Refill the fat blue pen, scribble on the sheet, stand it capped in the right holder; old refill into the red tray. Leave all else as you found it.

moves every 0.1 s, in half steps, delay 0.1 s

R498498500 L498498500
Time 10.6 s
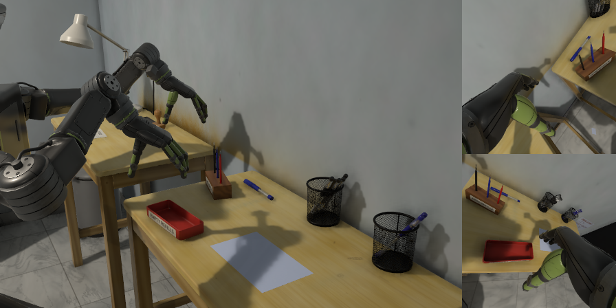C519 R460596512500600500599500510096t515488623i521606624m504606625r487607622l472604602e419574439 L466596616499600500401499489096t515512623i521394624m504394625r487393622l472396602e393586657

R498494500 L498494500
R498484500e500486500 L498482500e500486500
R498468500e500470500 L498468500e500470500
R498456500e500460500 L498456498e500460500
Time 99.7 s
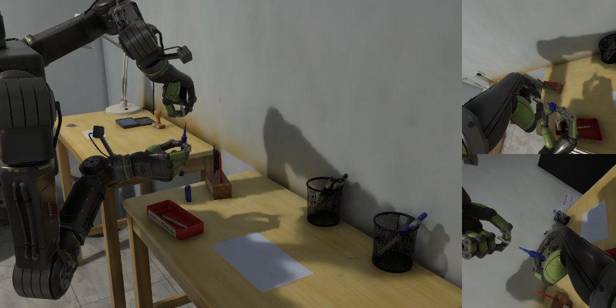C519 R476586530573480565566502425002t518533607i519555609m506545563r490543556l478542551e413622449 L473570530502600506450507414001t518466606i520445608m507455563r490457556l478458550e430513574

L504508502500498520500
L506510505502498526500
L506510505502500524500
L502514502501500514500
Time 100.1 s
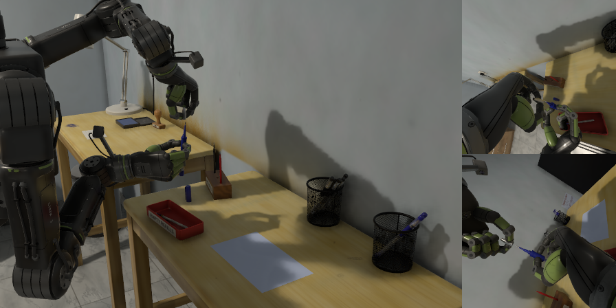C519 R476586530573480565566502425002t518533607i519555609m506545563r490543556l478542551e413622449 L474572531487599507451500413001t518466606i520445608m507455563r490457556l478458550e431514573

L498518500
L494520499
L494520499
L496520500
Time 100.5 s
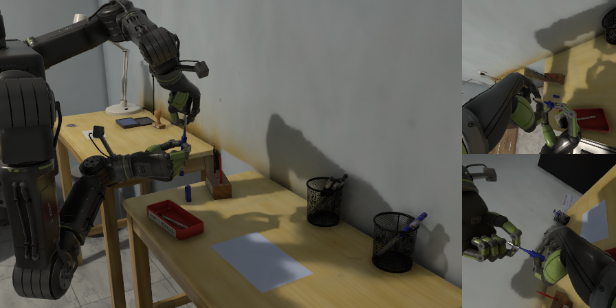C519 R476586530573480565566502425002t518533607i519555609m506545563r490543556l478542551e413622449 L473576531484598507451498413001t518466606i520445608m507455563r490457556l478458550e433517572

L496520500
L496516500
L496512500
L496508500
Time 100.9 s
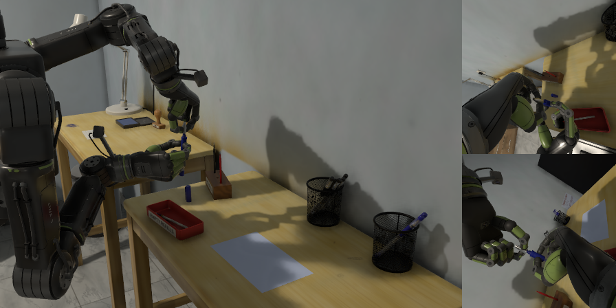C519 R476586530573480565566502425002t518533607i519555609m506545563r490543556l478542551e413622449 L473580531484598507451498413001t518466606i520445608m507455563r490457556l478458550e433519572

L498504498
L500504498
L500504500
L498504502
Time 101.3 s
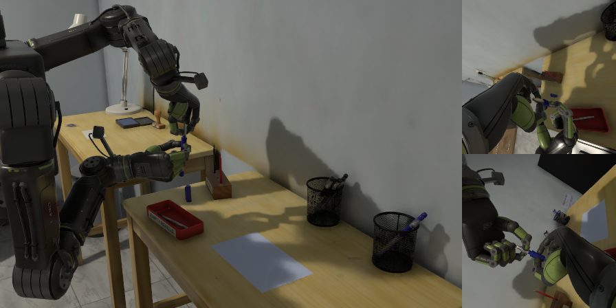C519 R476587530573480565566502425002t518533607i519555609m506545563r490543556l478542551e413622449 L473582531484598507451498413001t518466606i520445608m507455563r490457556l478458550e434520572

R498496502500496500500 L496504502500506500500
R500498500502478500500 L498502500496540500500e485490527
R502498498504460500500 L500502500492578499500t500495498
R502496498506452501500 L500500500490596497500
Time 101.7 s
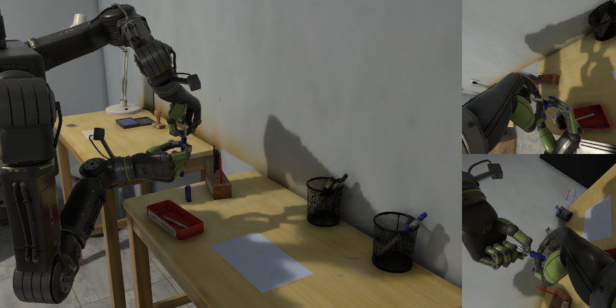C519 R476587530566479572574502433002t518533607i519555609m506545563r490543556l478542551e414622446 L473582531485599508435496424001t518466606i520445608m507455563r490457556l478458550e433520574

R502496500506450503500 L498500500490598497500
R502496500504450502500 L500500500490598497500e450518584
R502496500504450500500 L500502498490598499500
R504496500506450501500 L498502498490596499500
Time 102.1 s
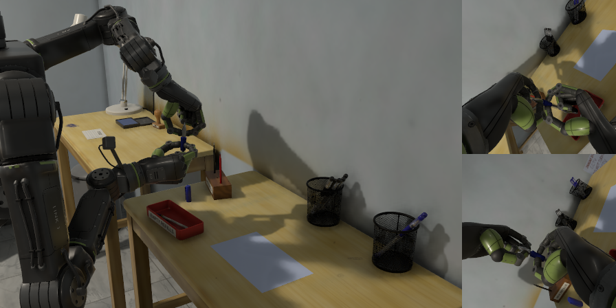C519 R475586530536477590593506464002t518533607i519555609m506545563r490543556l478542551e426619428 L474583531493599509401494487001t518466606i520445608m507455563r490457556l478458550e423521591

R504498500506452501500 L498502498490592497500e452536562
R502498500504458500500 L500502498490584497500
R502496500504462500500t500507497i502491493 L500500498490578497500
R502496502504464500500 L498500498490574499500
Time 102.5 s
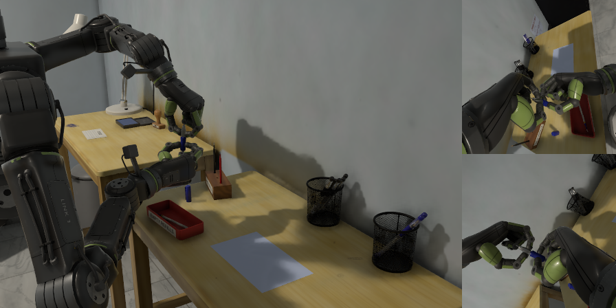C519 R474586531504473596600507498002t518533607i519555609m506545563r490543556l478542551e439610414 L475583530499600505414496550001t517466606i520445608m507455563r490457556l478458550e414528604

R502496502504464500500 L498500500492568499500
R502496500504464500500e524474480 L500502500492566499500
R500496500504466500500 L498502498492566499500
R500498500502470500500 L496502498494562499500
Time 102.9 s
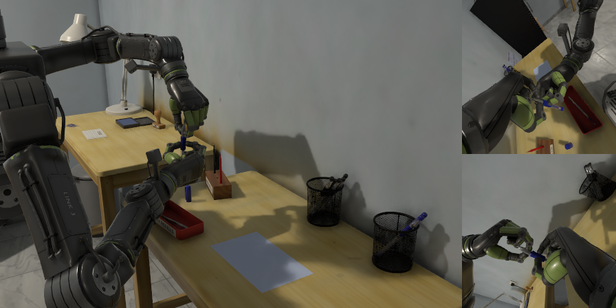C519 R474586531479470593597507524002t517533607i519555608m506545563r490543556l478542551e445604408 L475583529501600499449501586001t517466606i520445608m507455563r490457556l478458550e413537607

R500500502502472500500 L496502498494558499500
R500498504502468500500 L498500498494562499500
R500498502504464502500e566448498 L498500498494570499500e538522461
R502496500506458503500e595412517 L496500496492580499500
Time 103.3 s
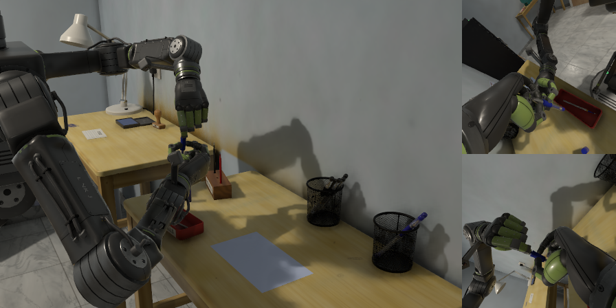C519 R474586531458469586589506546002t517533607i519555608m506545563r490543556l478542551e458594407 L475583529500600494493506600001t517466606i520445608m507455563r490457556l478458550e417545603

R498496502506452503500 L492498495492590499500
R504496500504446500500 L494498497490596497500
R502498502502450500500 L496500500490592497500
R496498502502468500500 L494500499494558499500
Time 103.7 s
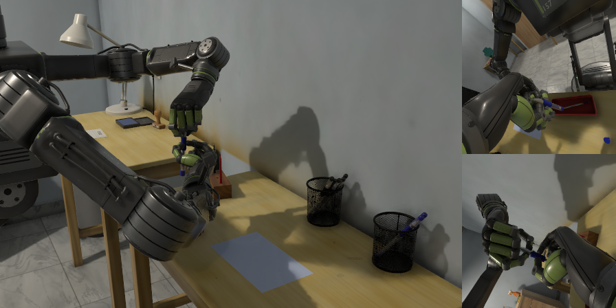C519 R474586531433465565568505573002t517533607i519555608m506545563r490543556l478542551e475578412 L474583528496599488556512582001t517466606i520445607m507455563r490457556l478458550e428548590

L494498499500522500500
hold
hold
L498498502t501496498i500506497
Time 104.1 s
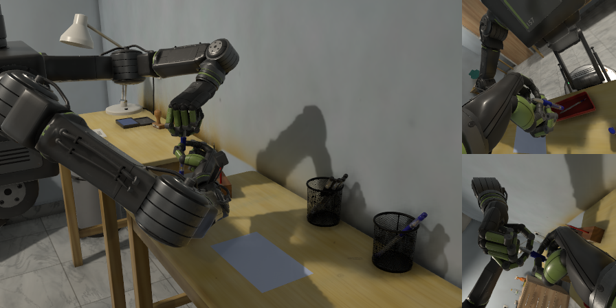C519 R473586531427465559561505579002t517533607i519555608m506545563r490543556l478542551e479575416 L474583528494599488569513571001t517466606i520445608m507455563r490457556l478458550e432548583

L500496502t500499499i500502499
L498494500t500501500i500499500
R498496500500504498500 L496490500500494500500t500504500i501497500
R496496500498522496500 L496490502504460500500t500506502i500495500e476496540
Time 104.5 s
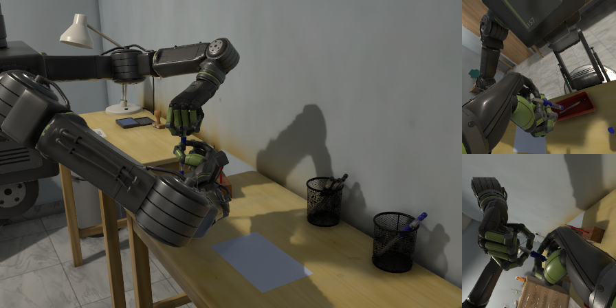C519 R473586531427465559561504579002t517533607i519555608m506545563r490543556l478542551e479575416 L474582528494599488569513571002t517467607i519444608m507455563r490457556l478458550e432548582

R496498500499542494500 L496490504506422503500t500509501i499489499m500501505r500502503l500501503e455492574
R494498499499550492500 L493492505506406503500t500505500i498492500m500502507r500503504
R494498499499550492500t502507497 L494492503506404503500t500500499m500502508r500501505l501502506
R494498497497548492500e413576480 L496490502506410503500m500500506r500501503l501501503
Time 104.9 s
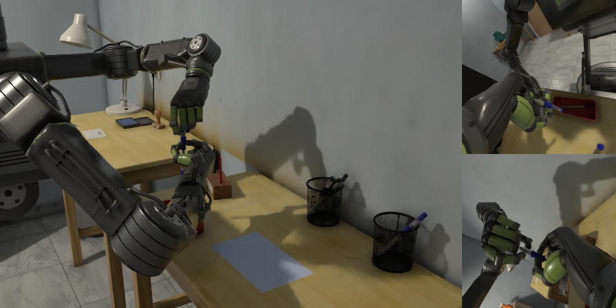C519 R474585531446468578582501558002t517533607i519555608m506545563r490543556l478542551e471583410 L474581528498600491521509597014t517475607i518434607m507457568r490459559l478459553e424547595

R496500498497544492500 L496492502504416502500m500499504l500500502
R496498498499542494500 L498494504502420500500r500500502l500500502
R496500500500540496500 L496498504502424500500r500500502e461456529
R496498498500536496500e362586539 L496496502500432500500m500500501
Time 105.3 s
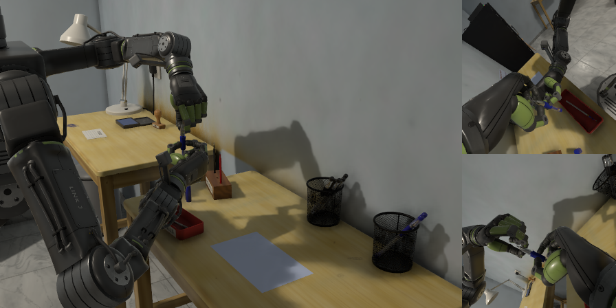C519 R474586531471472591596498529002t518533607i519555608m506545563r490543556l478542551e450600408 L474580529502600495461505592012t517472607i518434608m507456573r490459562l478460557e414541606

R496498498500534498500 L496496502498438500500r500500502l500500502
R498500498500532500500 L498498502498442500500r500500502
R498500500498532500500 L498500502500440502500r500500502
R498500500498532500500 L500498500500436502500
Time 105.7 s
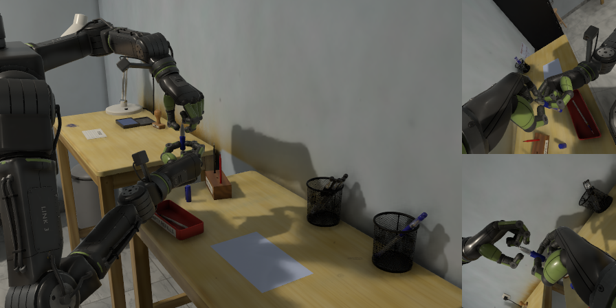C519 R474586531494471596600497506002t518533607i519555608m506545563r490543556l478542551e426614415 L473580530504600496424506565012t517472607i518434608m507456574r490459565l478460559e409532609

R496500500500534498500 L500498500500432500500r500500501l501501501
R494498499500538498500 L498498500502426500500
R494498499500542500500 L496498500502420500500
R496498500500546500500e442516563 L496498500500412500500e549470442
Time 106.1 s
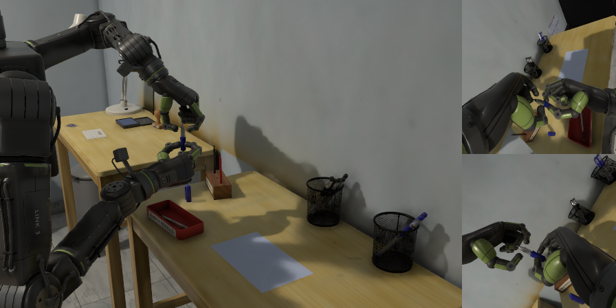C519 R475586531519472594598497479002t518533607i519555608m506545563r490543556l478542551e416618423 L473580530505600500402505519012t517472607i518434608m507456574r490460566l479461560e412526605

R496500500500550500500e464514563 L498498502500404498500
R496498502500550500500e488512565 L498498500502400500500
R496498502500550500500e502512568 L498498500502398500500
R496498500500550498500e499508574 L498498498502398500500e551484406
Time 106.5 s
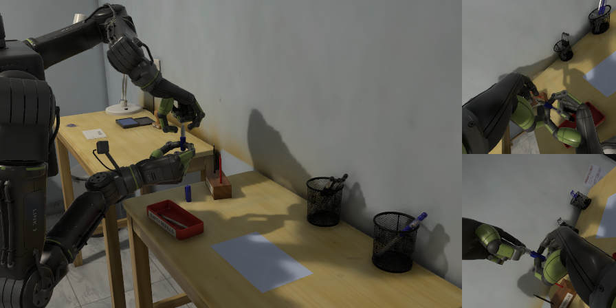C519 R475586530552472581584497445002t518533607i519555608m506545563r490543556l478542551e408621436 L473580531505600503413506451012t517472607i518434608m507456574r490460566l479461560e423520591

R496498502500548498500 L496498498502406500500
R496496502500530500500 L494498497502440502500
L496500500500478502500
R498500500500502500500
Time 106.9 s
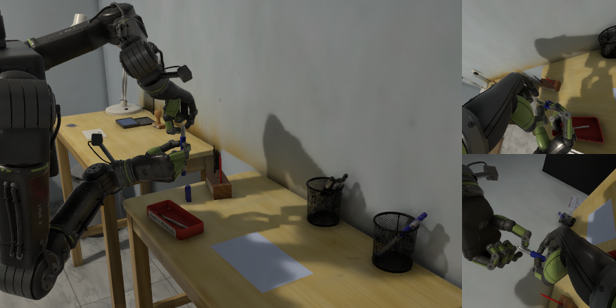C519 R475586530572472564566496425002t518533607i519555608m506545563r490543556l478542551e405622450 L473579531502600507451507413012t517472607i518434608m507456574r490460566l479461560e432519575

hold
hold
hold
hold
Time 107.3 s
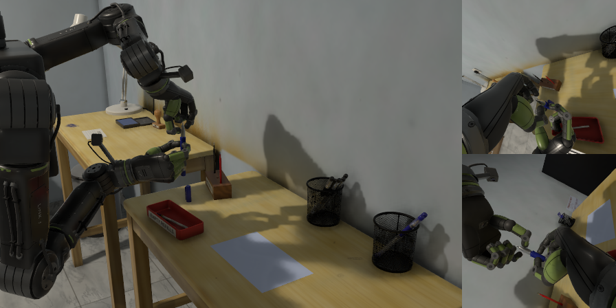C519 R475586530572472564565496424002t518533607i519555608m506545563r490543556l478542551e405622451 L473580531502600507451507413012t517472607i518434608m507456574r490460566l479461560e432519575

L498498502
L500498502
hold
hold
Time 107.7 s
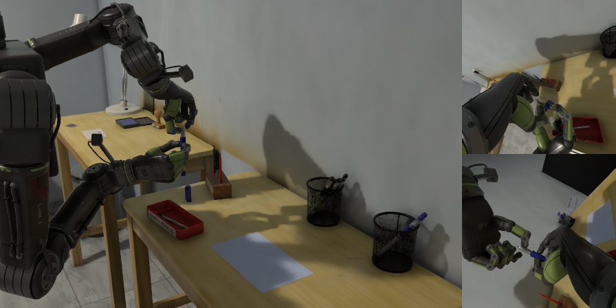C519 R475586530572472564566496425002t518533607i519555608m506545563r490543556l478542551e405622450 L473580531502600507451507413012t517472607i518434608m507456574r490460566l479461560e432519575

hold
L496508498t500495500i500505500
L496516496
R500498500 L496512496i500505500
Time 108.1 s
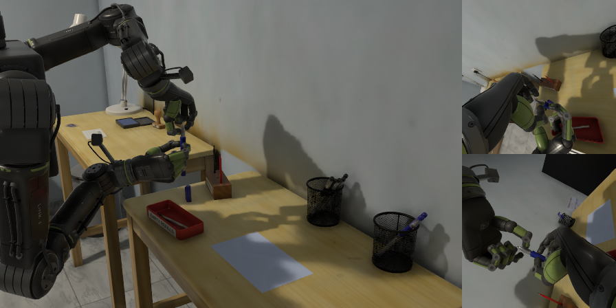C519 R475586530572472564566496425002t518533607i519555608m506545563r490543556l478542551e405622450 L473581531502600506451507413009t517470607i518436608m507456574r490460566l479461560e432520575

L498504500i501505500
Li501505500
Lt500503500i501505500
Lt500502500i500501500
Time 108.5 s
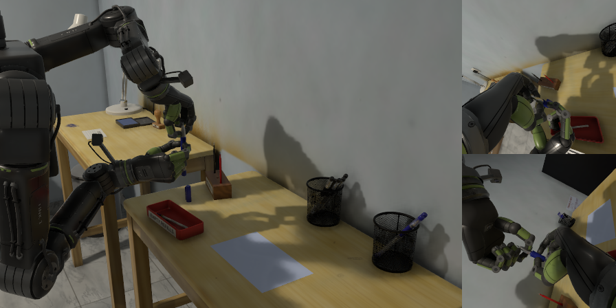C519 R475586530572472564566496425002t518533607i519555608m506545563r490543556l478542551e405622450 L473582530502600507451507413003t517467607i519442608m507456574r490460566l479461560e433521575

R498498500500496500500 L498498498500508500500t500499499i500502499l500500499e496490502
R500498498500480500500 L500500500500540500500t501494497i501504497m500500497r500500497l500500498e480474524
R502498498500460500500 L500498500500576500500t501492496i501507496l501500497
R502498498500452500500e552494414 L500498500500594500500i501506497m500500497r500500497
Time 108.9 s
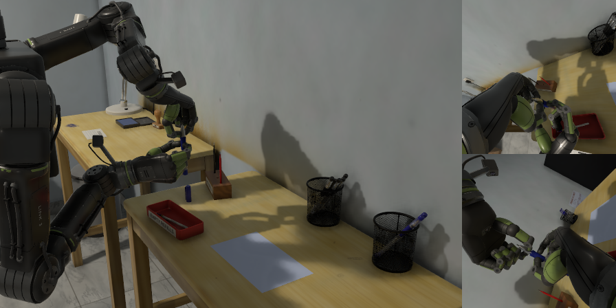C519 R476586530565472571573497432002t518533607i519555608m506545563r490543556l478542551e406622447 L473583530503600506435506425001t518466606i519444607m507456573r490460565l479461559e431518577

R500498500500450500500 L500498500498596500500t500494498i501506497m500500497r500500497l501499497
R502498500500450500500 L500498500498598502500i501507497m500500497r500500497e442512587
R502498500500450500500 L500498498498598500500m500500497r500500497l500500498
R502498500500452500500 L500498498498592500500m500500497r500500497l500500498
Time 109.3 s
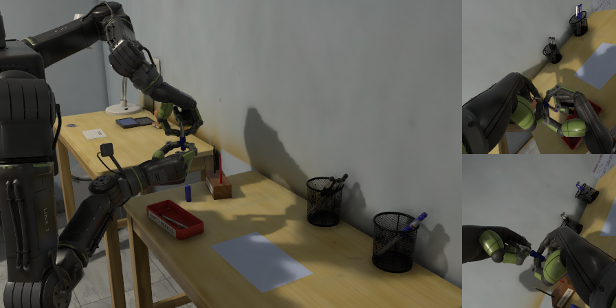C519 R475586531535472589593497463002t518533607i519555608m506545563r490543556l478542551e418620429 L473582530504600502401505486000t518465606i519444608m507456569r490460561l479460555e420519594

R502498500500456500500 L498498498498586500500e451522554
R502498498502460500500 L500498498498578500500m500500497r500499497l500499498
R502498498502464500500 L500498500498570500500
R502498500500468500500 L500498500498564500500m500500497l500499498
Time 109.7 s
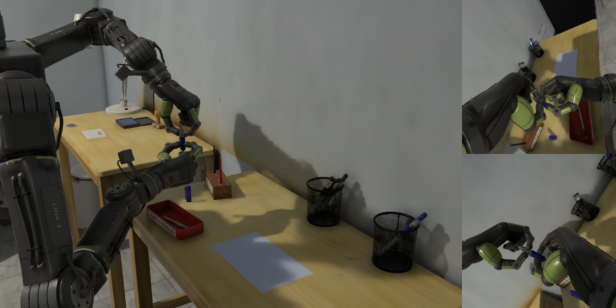C519 R474586531505471596600497494002t518533607i519555608m506545563r490543556l478542551e432613416 L473583529504600498411505546000t518465606i519444608m507456566r491459558l479460553e410523605

R502498502500470500500 L498498500498560500500
R502498500500468498500 L498498498498562500500m500499498r499499499l500499499
R502498500500468498500 L498500498500564500500
R500498502500466500500i502491495 L498500498500568500500
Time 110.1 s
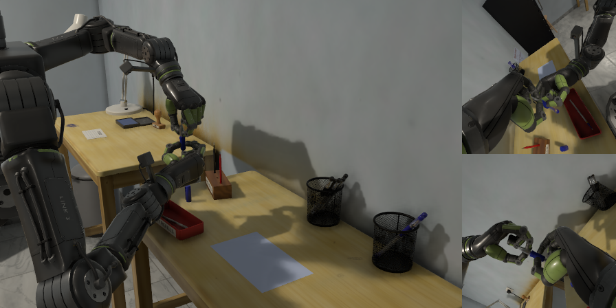C519 R474586531482471594598496517002t518533607i519555608m506545563r490543556l478542551e441607410 L474583529502600495441505580001t517465606i519444608m507456563r490458557l478459551e409530608

R500498502500464502500 L496500498500572500500
R502498502500460502500 L496498498500578500500e541536468
R502496502502456500500 L496498498500584498500
R500496502502454500500 L496498496498590498500
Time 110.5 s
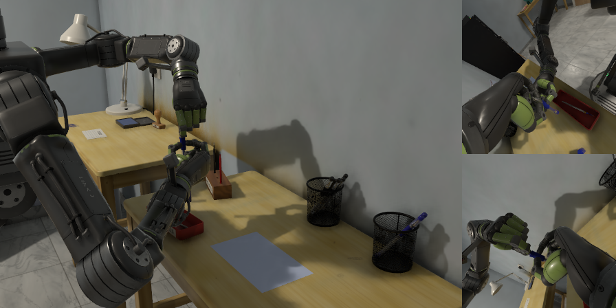C519 R474586531458471586590496543002t518533607i520555608m506545563r490543556l478542551e458594407 L473583529499600495491505599001t517465606i519444608m507455563r490458556l478459551e416540604

R498496502500450500500 L496500498500596500500e565514426
R498496502500448500500 L494500497500598500500e564494416
R498496502500452500500 L494498499500590500500
R496498504500468500500 L496498502500556500500
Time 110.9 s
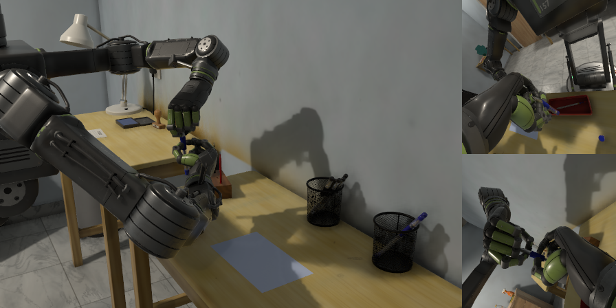C519 R474586531430471566569496572002t518533608i520555608m506545563r490543556l478542551e476577413 L473583528495600495557507582001t517466606i519444608m507455563r490458556l478459551e429542589

L496498502502522500500
hold
hold
hold
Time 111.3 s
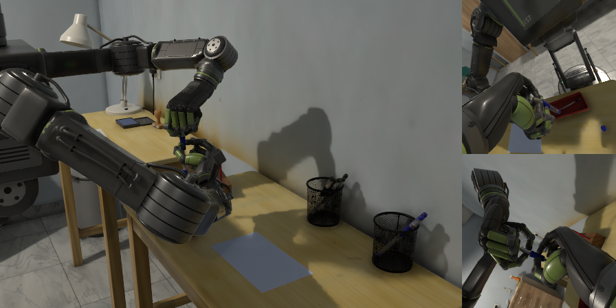C519 R473586531425471559562496578002t518533607i520555609m506545563r490543556l478542551e480574417 L473582528494600496570507571001t517465606i519444608m507455563r490458556l478459551e433542582

hold
hold
R498496502
hold
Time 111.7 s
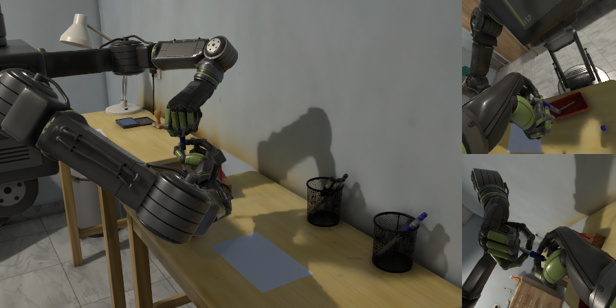C519 R473586531425471559562496578002t518533607i520555609m506545563r490543556l478542551e480574417 L473583528494600497570507571001t517465606i519444608m507455563r490458556l478459551e433542582

hold
hold
Lt500497499i501504498
L498496502t500500501i500501500
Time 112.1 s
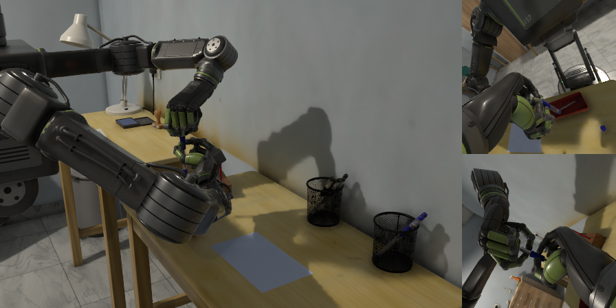C519 R473586531425471559562496578002t518533607i520555609m506545563r490543556l478542551e480574417 L473582528494600497570507571001t517465606i519444608m507455563r490458556l478459551e433542582

L498492502t500502500i500498500
R498498500500504500500 L496490500500492498500t500505500i499496500e495490508
R496498500500522500500 L498492500500458498500t500509501i499490499m500501503r500501502l500501501e474492542
R494500497500540500500 L498494502498422500500t500508501m500501507l500501504e453498574
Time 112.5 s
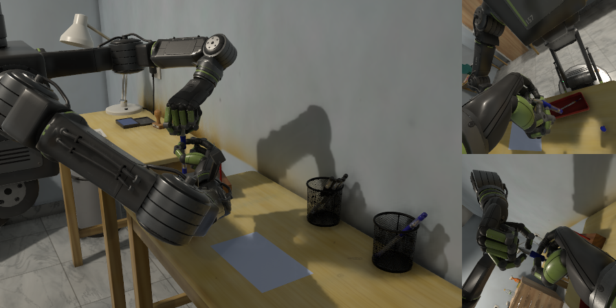C519 R474586531426471561565496576002t518533607i520555608m506545563r490543556l478542551e479575417 L473582528495600497566506575006t517469606i518441608m507455563r490458556l478459551e432541583

R494498497498550500500 L498492504498404500500t500502500i499494500m500502507r500501506l500501503
R494500499498552500500 L497494506498402500500m499501507r500501504l501501506
R494500497498548500500 L500496504498404498500m499500505l501501504e438478567
R494500497500546500500 L500496502498410498500r500500502l501501504
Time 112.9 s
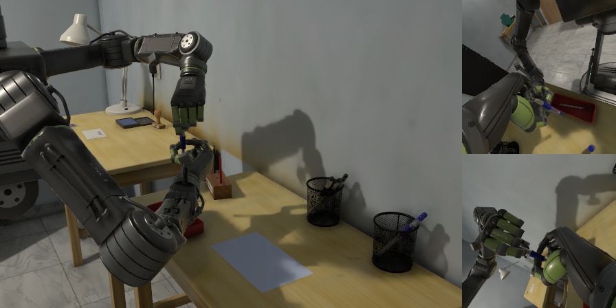C519 R474586531452471583587497549002t518533607i520555608m506545563r490543556l478542551e467586408 L473581529498600494504506600013t517473607i517433608m506457571r490460562l478460556e421540599

R496500498500544500500 L498494502498418500500m500499502r500500502
R496500498500540500500 L498496502498424500500r500500502e460442522
R498500498500536498500e391568528 L498496502500432500500r500500502
R498500498500534498500t502508496 L498498502500438500500r500500502
